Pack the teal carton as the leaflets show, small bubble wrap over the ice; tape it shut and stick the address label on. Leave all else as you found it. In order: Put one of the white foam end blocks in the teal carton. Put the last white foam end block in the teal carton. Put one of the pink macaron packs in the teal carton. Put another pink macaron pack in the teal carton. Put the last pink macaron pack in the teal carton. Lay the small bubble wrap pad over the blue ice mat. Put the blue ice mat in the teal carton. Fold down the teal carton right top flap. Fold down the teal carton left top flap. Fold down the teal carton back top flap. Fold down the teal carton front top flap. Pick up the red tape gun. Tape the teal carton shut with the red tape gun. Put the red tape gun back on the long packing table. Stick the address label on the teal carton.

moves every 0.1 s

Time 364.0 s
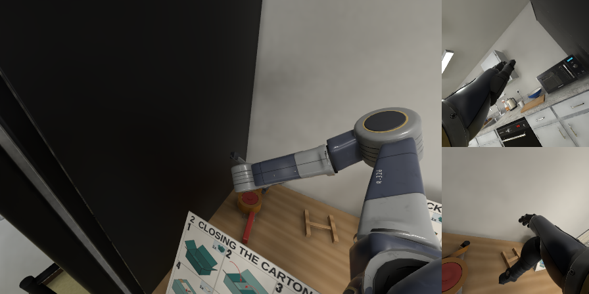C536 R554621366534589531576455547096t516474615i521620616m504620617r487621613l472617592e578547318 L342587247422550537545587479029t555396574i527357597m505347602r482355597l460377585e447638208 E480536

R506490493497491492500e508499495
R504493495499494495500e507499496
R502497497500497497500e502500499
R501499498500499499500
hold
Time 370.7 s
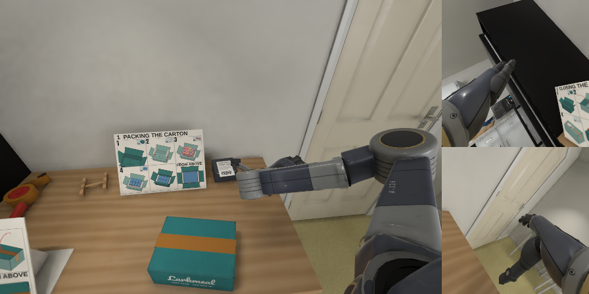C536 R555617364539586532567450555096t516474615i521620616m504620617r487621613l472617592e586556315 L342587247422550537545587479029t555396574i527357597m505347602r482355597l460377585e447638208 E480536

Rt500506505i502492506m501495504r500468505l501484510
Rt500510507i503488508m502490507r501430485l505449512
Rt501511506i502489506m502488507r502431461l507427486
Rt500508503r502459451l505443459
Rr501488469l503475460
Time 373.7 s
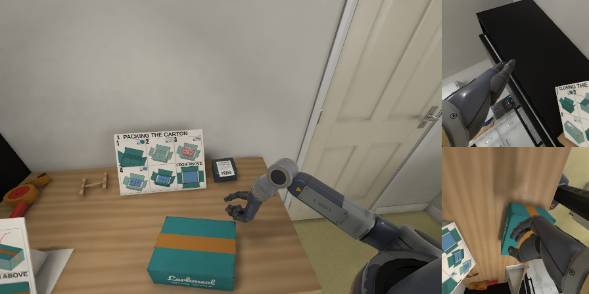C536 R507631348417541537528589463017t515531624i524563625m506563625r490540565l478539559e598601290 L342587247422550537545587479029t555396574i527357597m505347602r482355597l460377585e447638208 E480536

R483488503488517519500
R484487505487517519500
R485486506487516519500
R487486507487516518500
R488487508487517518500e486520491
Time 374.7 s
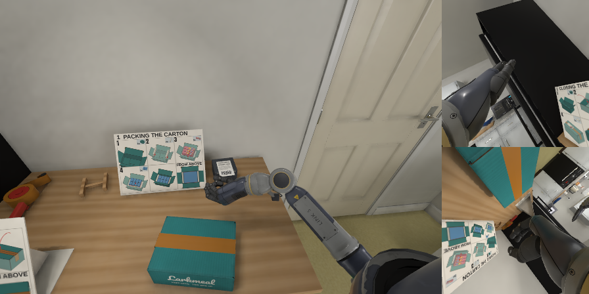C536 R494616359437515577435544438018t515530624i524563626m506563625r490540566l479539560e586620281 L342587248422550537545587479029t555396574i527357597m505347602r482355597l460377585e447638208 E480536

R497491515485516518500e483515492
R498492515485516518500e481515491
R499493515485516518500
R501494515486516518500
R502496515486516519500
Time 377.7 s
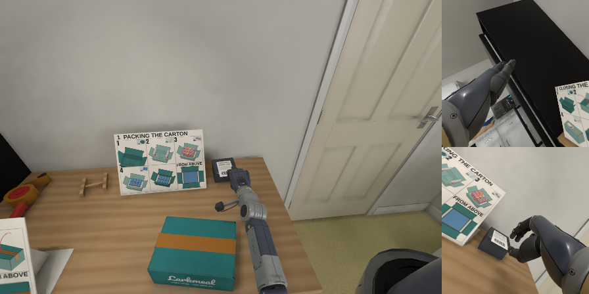C536 R513647392488572568487431571018t515530624i524563626m506563625r490540566l479539560e532637263 L342587247422550537545587479029t555396574i527357597m505347602r482355597l460377585e447638208 E480536

R501500501
R499507508
R498514515e496497515
R498518521e498496520
R497519523e506496524
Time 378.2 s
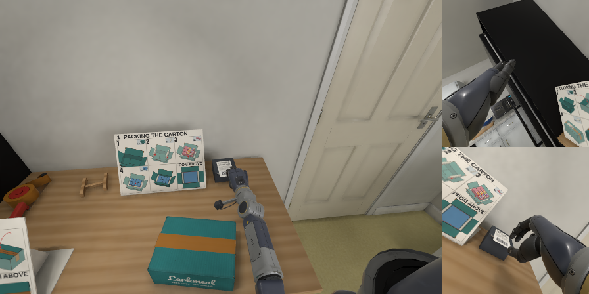C536 R512652398488572568487431571018t515530624i524563626m506563625r490540566l479539560e531636269 L342587248422550537545587479029t555396574i527357597m505347602r482355597l460377585e447638208 E480536

R498518521e514497524
R499516518
R499515516e523495524
R499514515e525492525
R500513512e519492521
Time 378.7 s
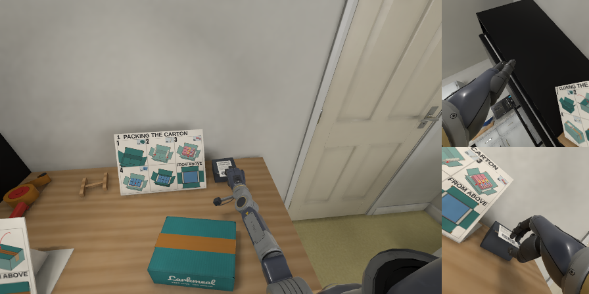C536 R511661409488572568487431571018t515530624i524563626m506563625r490540566l479539560e541633282 L342587247422550537545587479029t555396574i527357597m505347602r482355597l460377585e447638208 E480536

R500506506
hold
hold
R499499498
R499500500
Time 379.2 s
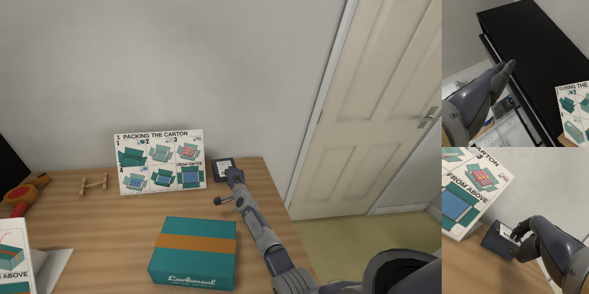C536 R511663411488572568487431571018t515530624i524563626m506563625r490540566l479539560e544632284 L342587247422550537545587479029t555396574i527357597m505347602r482355597l460377585e447638208 E480536

R499502503
R499502506
R498501509
R498499512t500504501i500494500m500495500
R498499512
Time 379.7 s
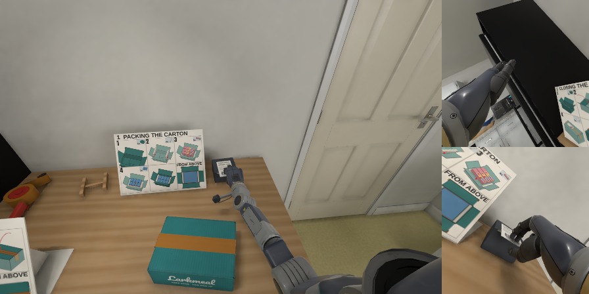C536 R510664414488572568487431571018t515530624i524563626m506563625r490540566l479539560e545629290 L342587247422550537545587479029t555396574i527357597m505347602r482355597l460377585e447638208 E480536

R499498510t500505500i500493499m500495500
R499498506t500506500i500493500m500501500
R500497503t500501500i500494500
R500497501t501513496i499495498m500494498r500500499l500500499
R500498501t503529487i497490494m499486494r500500497l501500497
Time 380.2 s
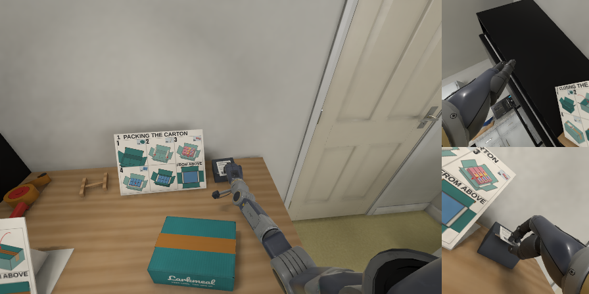C536 R509662418488572568488430571006t515535625i524554626m506558625r490540566l478539559e545627294 L342587247422550537545587479029t555396574i527357597m505347602r482355597l460377585e447638208 E480536

R500498501t505539478i496483490m499481490
Rt505531482i496481490m499484491r500500497l501501497
Ri498479489m500483490r500500497l501500497
R502502498t507528484i501478489r500500497l500500498
Rt505528484i498479489r500500497l500500498
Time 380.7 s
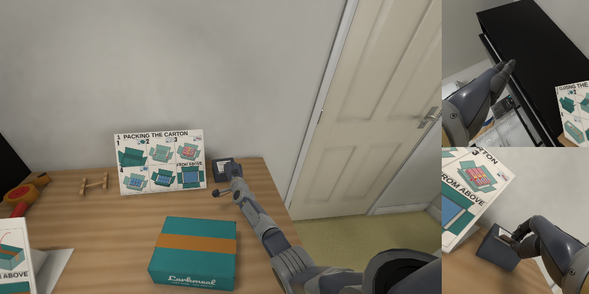C536 R509661419488571569488430570000t515544622i522554625m506554624r490540561l479539555e545626294 L342587247422550537545586479029t555396574i527357597m505347602r482355597l460377585e447638208 E480536

Ri497480490r500500497l500500498
hold
Rt503528484r500501498l500501498
hold
hold
R501495496502500500500m498483490r499501499l500501499
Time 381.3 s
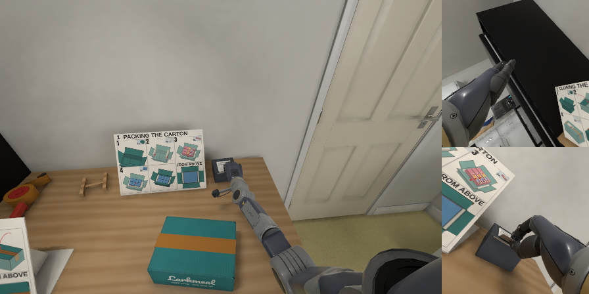C536 R509661419488571569488430570000t516544622i522554625m507554623r491541557l479540552e545626294 L342587247422550537545587479029t555396574i527357597m505347602r482355597l460377585e447638208 E480536

R501485495504500501500
R501474492506500501500
R502467489507500501500t503527485r500502499l500501500
R502465486507500502500
R502465486507500502500
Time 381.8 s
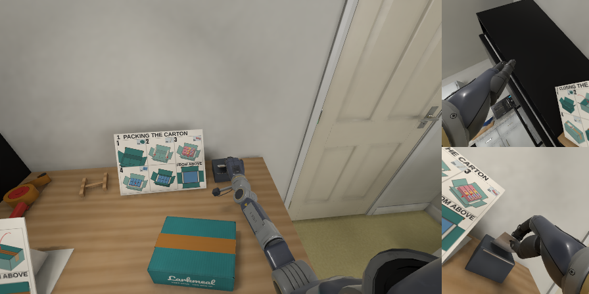C536 R510649416487564575489424563000t516544622i522553624m506553623r490542556l478542551e544631286 L342587247422550537545587479029t555396574i527357597m505347602r482355597l460377585e447638208 E480536

R502473489505500501500
R502481493504500500500
R501490496
hold
R500499499
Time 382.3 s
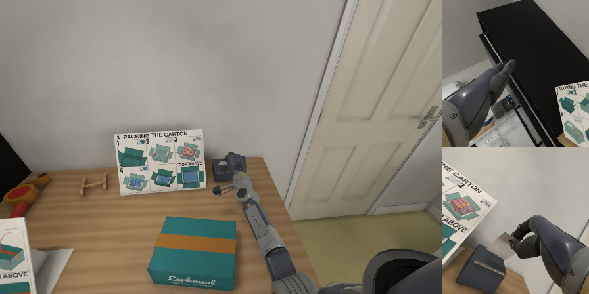C536 R510639412486559580490419558000t516544622i522553624m506553623r490543556l478542551e543633282 L342587247422550537545587479029t555396574i527357597m505347602r482355597l460377585e447638208 E480536

hold
Rt502526486 B500500499
B495497491
B487493476
B478488459
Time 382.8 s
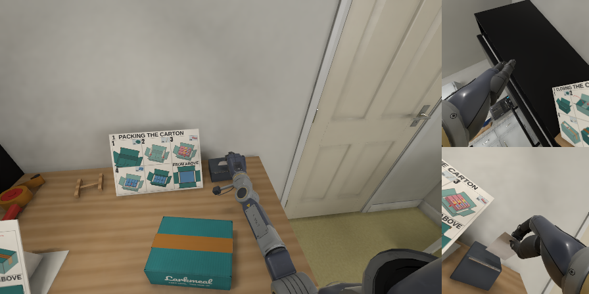C536 R511639411487559580489419558000t515544622i522553624m506553623r490543556l478542551e545633281 L343588247422551537546586478029t555396574i527357597m505347602r482355597l460377585e449638207 E480536

B470485446
Rm498483489 B465483437
B463482434
B465483435
B469485442
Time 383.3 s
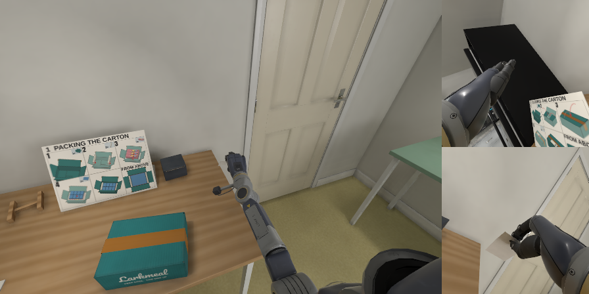C536 R510639412486559580490419558000t515544622i522553624m506553623r490543556l478542551e542633282 L342587247422550537545587479029t555396574i527357597m505347602r482355597l460377585e446638208 E480536

B475487453
B483491468
B492496484
Rt501525487
hold
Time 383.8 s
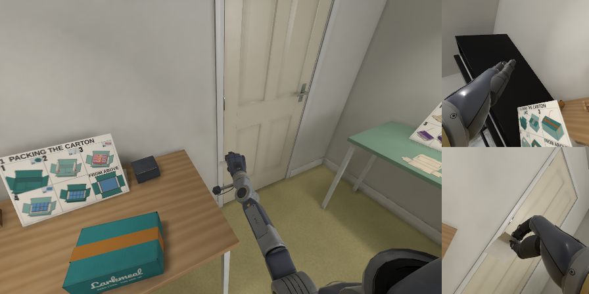C536 R509639412486558580490419558000t515544622i522553624m506553623r490543556l478542551e542633283 L342587248422550537545587479029t555396574i527357597m505347602r482355597l460377585e446638209 E480536

hold
hold
hold
hold
hold
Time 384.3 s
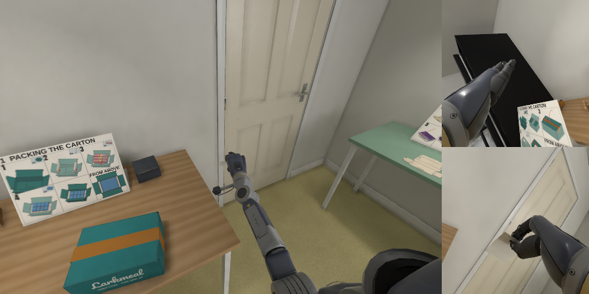C536 R510639412486559580490419558000t515544622i522553624m506553623r490543556l478542551e543633282 L342587247422550537545587479029t555396574i527357597m505347602r482355597l460377585e447638208 E480536

hold
hold
R496490493500496500500 L504505502498503499500
R490479486500491500500 L508510505497507499500
R484471479500487500500 L511516508495512498500
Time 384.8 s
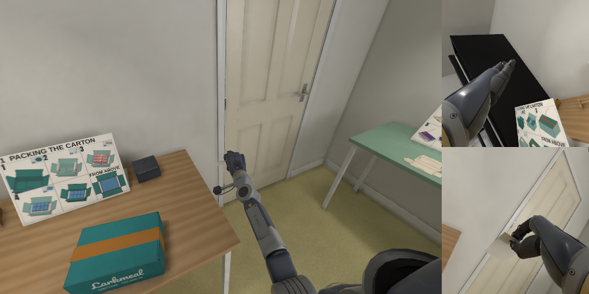C536 R508635409481559579486419557000t515544622i522553624m506553623r490543556l478542551e543634280 L344589249424552540545586474029t555396574i527357597m505347602r482355597l460377585e448638209 E480536

R479467474500484500500t501525487m498483488 L513520511494515498500
R475468470500482500500e509502494 L515522513493516498500
R473473468500481501500e512501496 L516522514493516498500
R471479467500480501500e507501496 L516522515493516497500
R470483466500480501500e504502497 L515522514493516497500
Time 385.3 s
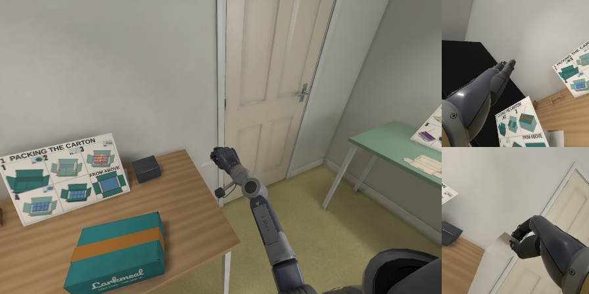C536 R493620393457559568468419549000t515544622i522553624m506552623r490543556l478542551e545635276 L352601257440560552537579452029t555396574i527357597m505347602r482355597l460377585e450638213 E480536

R468489463500481501500 L515523514492517497500e495499476
R466495462500481500500 L515523514493517497500e493497476
R466498462500481500500 L514522514493516497500e492496475
R466499462500481501500 L514522514493516498500
R466500462500481501500t500524488m498482488 L515522515493516498500
